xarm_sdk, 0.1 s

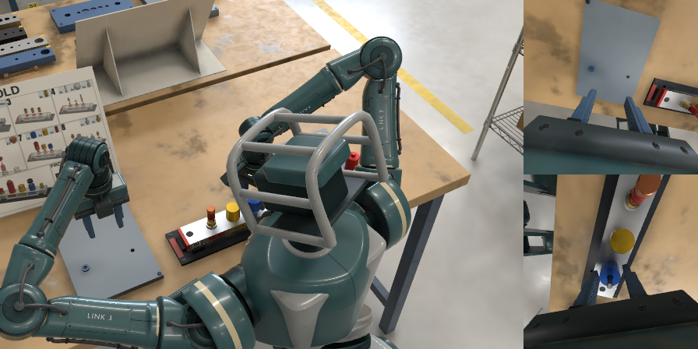R 293 -95 69, 0 0 -100, 94 33 0, 42. L 378 242 145, 1 0 -100, -19 -98 0, 50. Base. Camera -429 535 1138, 52 -47 -72, -64 -76 3
right.set_servo_cartesian([292.8, -94.6, 68.8, 179.9, 0.1, 109.2])
right.set_gripper_position(324)
left.set_servo_cartesian([377.6, 242.1, 145.3, 179.9, -0.4, -11.2])
left.set_gripper_position(390)
base.move(0.0, 0.0, 0.0)

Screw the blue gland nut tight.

right.set_servo_cartesian([292.9, -94.6, 68.6, 179.9, 0.2, 134.8])
left.set_servo_cartesian([377.8, 241.7, 145.3, 180.0, -0.4, -11.2])
base.move(-0.2, 0.1, 0.0)
